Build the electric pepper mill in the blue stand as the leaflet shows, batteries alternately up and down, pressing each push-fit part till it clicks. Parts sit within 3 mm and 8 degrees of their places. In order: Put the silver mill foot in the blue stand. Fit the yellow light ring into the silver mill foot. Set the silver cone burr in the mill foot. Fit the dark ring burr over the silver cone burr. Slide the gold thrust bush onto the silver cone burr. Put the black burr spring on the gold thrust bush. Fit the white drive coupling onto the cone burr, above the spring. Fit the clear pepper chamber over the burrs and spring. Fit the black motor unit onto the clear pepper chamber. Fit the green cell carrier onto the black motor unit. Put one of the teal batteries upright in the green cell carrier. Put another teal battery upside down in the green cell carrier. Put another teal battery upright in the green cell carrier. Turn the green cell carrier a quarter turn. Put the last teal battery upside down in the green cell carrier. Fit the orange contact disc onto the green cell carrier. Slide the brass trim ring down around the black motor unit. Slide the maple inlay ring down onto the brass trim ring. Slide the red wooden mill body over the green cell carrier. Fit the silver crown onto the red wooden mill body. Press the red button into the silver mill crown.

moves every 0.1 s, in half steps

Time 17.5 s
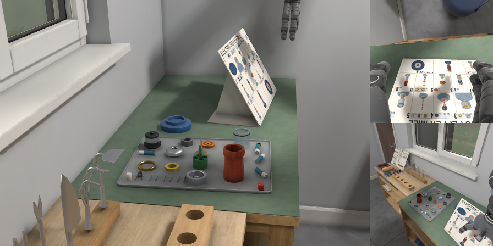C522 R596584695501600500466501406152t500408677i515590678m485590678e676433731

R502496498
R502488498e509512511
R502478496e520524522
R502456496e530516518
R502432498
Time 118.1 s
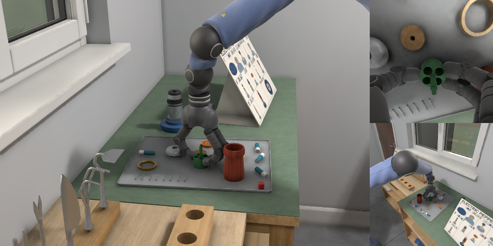C522 R507652566500600500584500446034t500472657i515529660m485529659e599510591

hold
R501482502500502500500
R501464507500504500500
R495452525498508501500
R491450548497514500500
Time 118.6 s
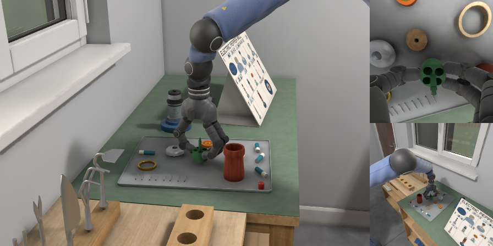C522 R506646568499600500582500443034t500472657i515529660m485529660e602507590

R485450568499520498500
R479450584500524500500
R479452589500524500500
R480452591500522500500
R480454591500522500500
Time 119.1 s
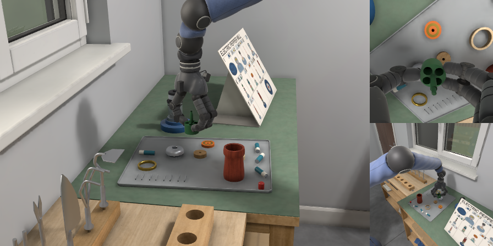C522 R500634591500600498569499427034t500472657i515529660m485529660e604504590

R480454591500522500500
R479452592502522499500
R480452591502522499500
R479454589501522502500
R480454591501522502500
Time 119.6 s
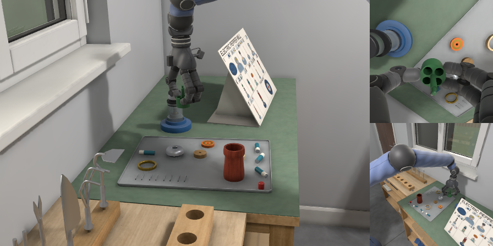C522 R495623614500600497553497416034t500472657i515529660m485529660e599504587

R480454591502522499500
R481456588502522499500
R479464584500522500500
R484474577501522502500
R490492553503516500500
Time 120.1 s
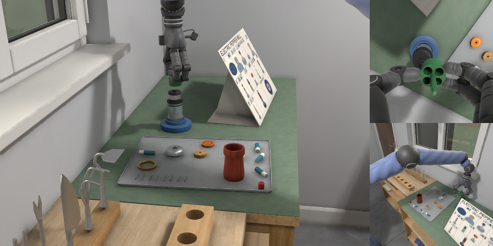C522 R488612640500600496532496405034t500472657i515529660m485529660e585509581

R497506527503510500500
R502508509
hold
hold
hold
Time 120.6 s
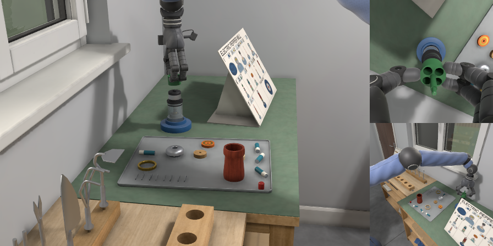C522 R487613644500600497528497404034t500472657i515529660m485529660e582511581

hold
hold
R503498497
R502498496
hold
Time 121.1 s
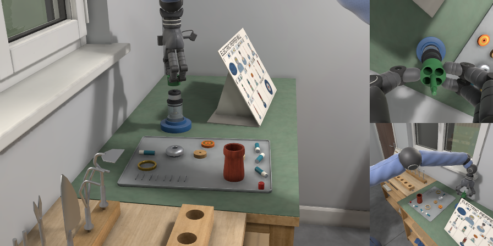C522 R487613644500600497528497404034t500472657i515529660m485529660e582511581

hold
hold
R504512499498500501500t500512496i500488496m500488495
R504524499498500504500t500513495i500487495m500487494
R504526499t500514495i500486495
R505518496
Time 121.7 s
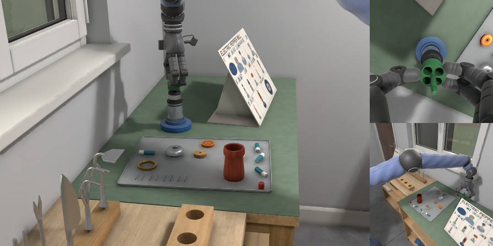C522 R487618644498600496528497404034t500472658i515528660m485529660e584514584

R503514497
R503518497
R503524497
R504526499
Rt500515494m500488496
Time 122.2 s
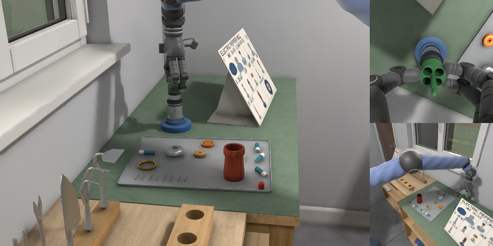C522 R487620644498600497528497404034t500471657i515528659m485528659e584515585

hold
hold
R503510497t500508498i500493498m500494498
R503500497t500500501i500499500m500499500
R503498497t500498500i500501500m500501500
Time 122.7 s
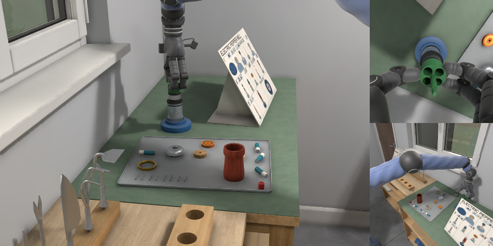C522 R487620644498600496528497404035t500471657i515529659m485529659e584515585

R505496496t500497500i500502500m500502500
R505480496
R505458496
R505430496
R503414495500502500500t500505502i500497501m500497501
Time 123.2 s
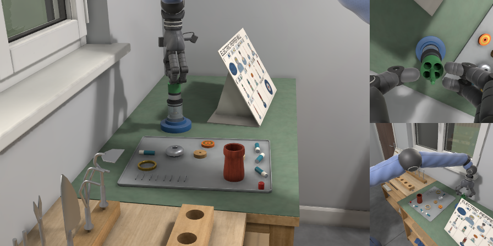C522 R487613643498600497528497404039t500468657i515531659m485531659e584511582

R495424478500506500500i500489501m500489501
R485452455500510500500t500505501
R474478430500512500500t500503500i500495500m500495500
R467498410500514497500t500502500i500496500m500496500
R466516402500516497500t500502500m500498500
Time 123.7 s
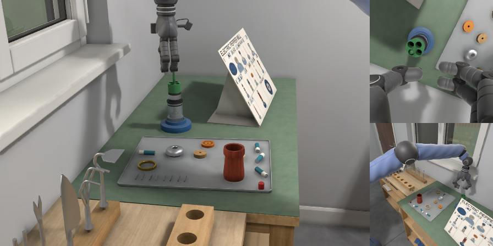C522 R481602629498600498519498402024t500474659i515521660m485521660e583504577

R465532404500516500500t500503500
R468548411500516500500t500504500
R471560417500518500500t500502499i500498499m500498499
R473570423500518500500t500502500i500500499m500500501
R474574427498516501500m500501500
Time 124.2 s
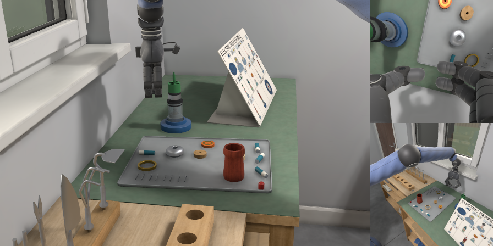C522 R472617606500600500502500400018t500478658i515519660m485519660e580510579

R475578431498516501500i500501500m500501500
R479582436500516500500
R482584442500516500500
R484580451498516501500
R490562467498512501500
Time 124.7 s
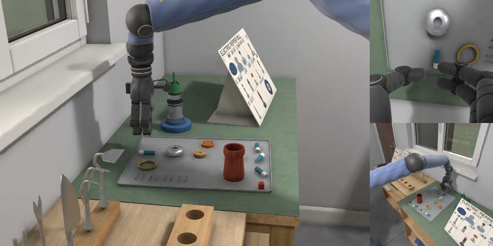C522 R465640589500600500487500401018t500479659i515519660m485520660e572523580

R497542484
R502516493
R504502499
hold
hold
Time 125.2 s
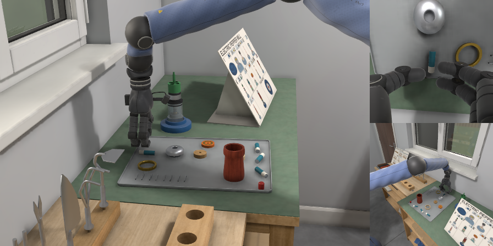C522 R464646587500600500485500401018t500479659i515519660m485520660e571527581

hold
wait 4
R503504497
R503514497
R503528497
R500534497
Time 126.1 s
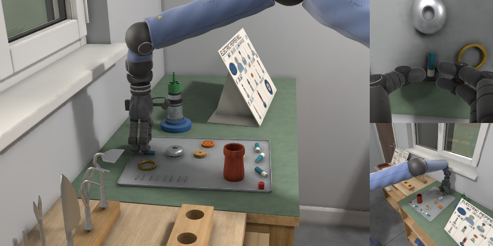C522 R464651587500600500485500401018t500479659i515519660m485520660e570529581

R500528497
R503516497
R504506499
hold
hold
Rt500504500i500496500m500496500
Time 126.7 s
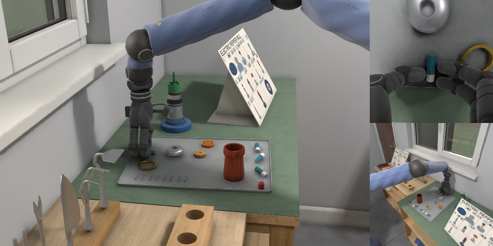C522 R464655587500600500485500401018t500479659i515519660m485520660e569531582

Rt500505500
Rt500505500i500495500m500495500
Rt500504500i500495500m500495500
Rt500501500i500495500m500495500
Rt500500499i500500499m500500499
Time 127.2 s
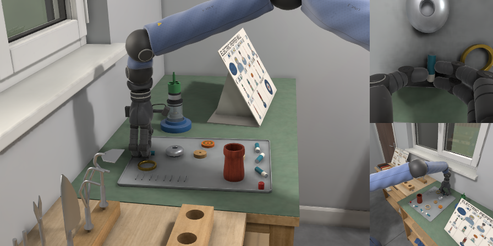C522 R464655587500600500485500401008t500483659i515514660m485514660e569531582

Rt500502497i500499498m500499498
Rt500505496i500498498m500498498
Rm500497498
Rt500505498i500496499m500496499
hold
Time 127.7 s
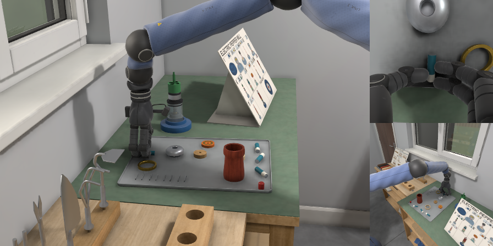C522 R464655587500600500485500401007t500484657i515514659m485514659e569531582

Rm500496499
Ri500495498m500495498
R504494499501500502500t500505498
R504480499501502504500
R506464500502502509500
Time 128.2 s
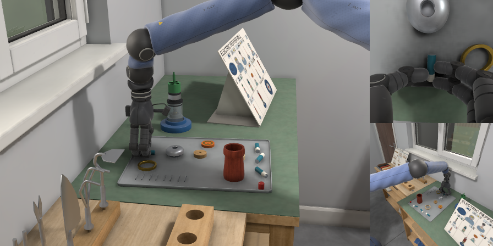C522 R464654587499600500484500401006t500484658i515513659m485513659e571531583

R507458505505502512500e527482513
R509460511506502513500e530472511
R508462512505502515500e533470511
R509464513505502515500e535470510
R512464516506504519500e542466512
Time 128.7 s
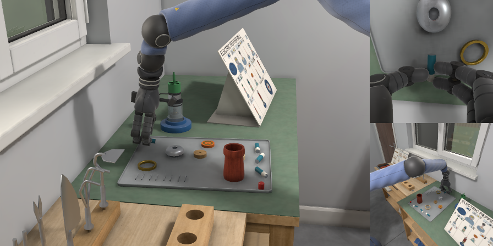C522 R465645589487599504482502402006t500484658i515513659m485513659e582522587

R514466520505504522500e550460512
R515462524507504523500e552454508
R519456534509506529500e559442502
R522448544510506533500e570434498
R526444552510506536500e577450507
